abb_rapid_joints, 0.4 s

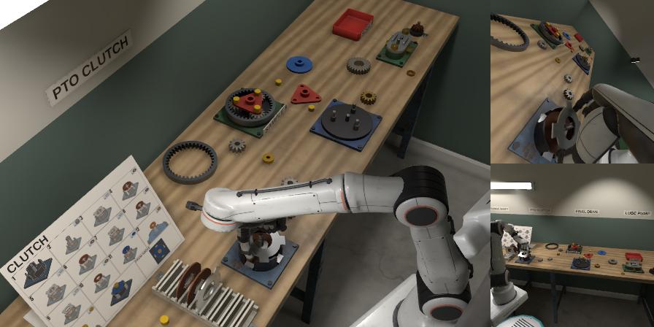R joints -43 15 96 -69 115 78, 469 228 89, -15 -7 -99, 33 -94 2, 67, tips 21 8 176, 21 127 178, 9 64 89, -14 60 80, -31 59 72. Torso joints 399. Base. Camera -159 778 1275, 53 -42 -73, -62 -78 0
MoveAbsJ [-43.5,15.5,95.7,-68.6,115.2,77.6], vmax, fine, tool0;
g_MoveTo 66.5;
Set_thumb [21.3,7.7,176.4];
Set_index [21.3,127.3,178.3];
Set_middle [8.8,63.8,89.2];
Set_ring [-14.4,60.1,79.5];
Set_little [-31.1,59.5,72.2];
Set_torso [398.8];
Set_base [0.0,0.0,0.0];

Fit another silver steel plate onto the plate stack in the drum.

MoveAbsJ [-43.1,16.9,96.3,-66.9,112.4,79.5], vmax, fine, tool0;
g_MoveTo 51.1;
Set_thumb [21.6,17.3,176.4];
Set_index [21.8,118.6,178.7];
Set_middle [8.8,63.0,89.5];
Set_ring [-14.7,59.9,79.5];
Set_little [-30.4,59.2,72.8];
Set_base [0.0,-0.1,0.0];
